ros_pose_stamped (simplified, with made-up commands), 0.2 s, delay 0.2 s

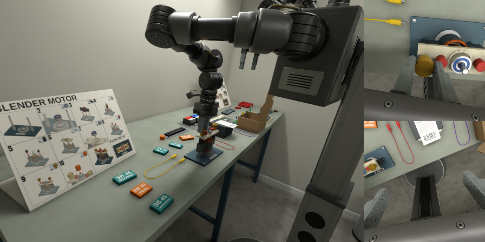R 376 -94 416, 0 0 -100, 0 -100 0, 110. L 341 239 148, 0 0 -100, 4 -100 0, 27. Base. Camera -153 878 447, 66 -68 -32, -68 -72 11
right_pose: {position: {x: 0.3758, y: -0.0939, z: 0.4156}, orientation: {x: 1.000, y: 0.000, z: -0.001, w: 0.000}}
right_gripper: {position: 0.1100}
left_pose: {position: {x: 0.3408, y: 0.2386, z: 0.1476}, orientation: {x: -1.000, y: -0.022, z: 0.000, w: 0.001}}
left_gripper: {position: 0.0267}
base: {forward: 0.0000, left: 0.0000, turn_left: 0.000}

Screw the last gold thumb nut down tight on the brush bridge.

right_pose: {position: {x: 0.3756, y: -0.0938, z: 0.4158}, orientation: {x: 1.000, y: 0.000, z: 0.000, w: 0.000}}
left_pose: {position: {x: 0.3400, y: 0.2384, z: 0.1475}, orientation: {x: -0.991, y: -0.132, z: 0.000, w: 0.001}}
left_gripper: {position: 0.0377}
